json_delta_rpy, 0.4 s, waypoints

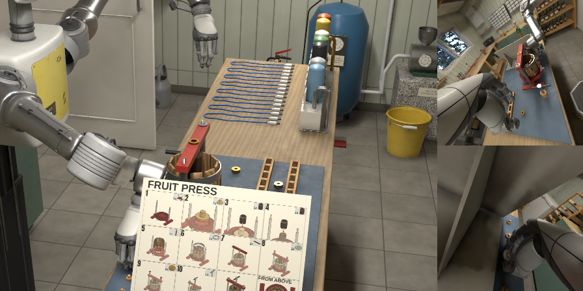R 438 -260 29, 0 0 -100, -31 -95 0, 19, tips 16 32 134, 26 66 135, 7 68 135, -11 43 70. L 476 399 369, 0 0 -100, -50 86 0, 36, tips 14 -25 134, 25 -77 135, 6 -77 135, -11 -43 71. Base. Camera 898 -1660 1110, -15 88 -45, 98 18 2

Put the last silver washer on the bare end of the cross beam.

{"right": {"position": {"x": -8.4, "y": 5.2, "z": 39.8}, "rotation": {"roll": -0.2, "pitch": 0.1, "yaw": -0.3}, "grip": 0.02, "thumb": {"thumb_x": 1.3, "thumb_y": 20.8, "thumb_z": -6.4}, "index": {"index_x": -1.9, "index_y": -11.7, "index_z": -4.1}, "middle": {"middle_x": -0.7, "middle_y": -12.2, "middle_z": -5.1}, "ring": {"ring_x": 0.0, "ring_y": 0.0, "ring_z": -3.9}}, "left": {"position": {"x": 0.0, "y": 0.1, "z": 0.0}, "grip": 0.35, "thumb": {"thumb_x": 0.0, "thumb_y": -0.1, "thumb_z": 0.0}, "index": {"index_x": 1.0, "index_y": -0.8, "index_z": 1.0}, "middle": {"middle_x": 0.0, "middle_y": 0.2, "middle_z": -0.1}, "ring": {"ring_x": 0.0, "ring_y": -0.3, "ring_z": 0.4}}, "base": {"forward": -0.2, "left": 0.2, "turn_left": 0.0}}
